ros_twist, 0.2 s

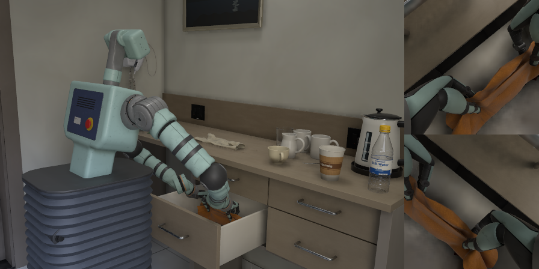R 513 -253 568, 25 18 -95, 97 -1 26, 0, tips 11 32 106, 14 44 106, 4 45 105. L 512 -115 568, 26 -17 -95, -97 0 -26, 0, tips 11 -34 106, 23 -41 105, 3 -45 106. Base. Camera -674 -1306 1259, 67 71 -20, 73 -69 2

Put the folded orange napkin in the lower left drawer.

right_twist: {linear: {x: -0.016, y: -0.004, z: -0.046}, angular: {x: 0.00, y: 0.08, z: 0.00}}
right_gripper: {position: 0.000}
right_thumb: {thumb_x: 0.000, thumb_y: 0.000, thumb_z: 0.000}
right_index: {index_x: 0.000, index_y: 0.000, index_z: 0.000}
right_middle: {middle_x: 0.000, middle_y: 0.000, middle_z: 0.000}
left_twist: {linear: {x: -0.017, y: 0.003, z: -0.051}, angular: {x: -0.01, y: 0.12, z: 0.00}}
left_gripper: {position: 0.000}
left_thumb: {thumb_x: 0.000, thumb_y: 0.000, thumb_z: 0.000}
left_index: {index_x: 0.000, index_y: 0.000, index_z: 0.000}
left_middle: {middle_x: 0.000, middle_y: 0.000, middle_z: 0.000}
cmd_vel: {linear: {x: 0.000, y: 0.000}, angular: {z: 0.00}}
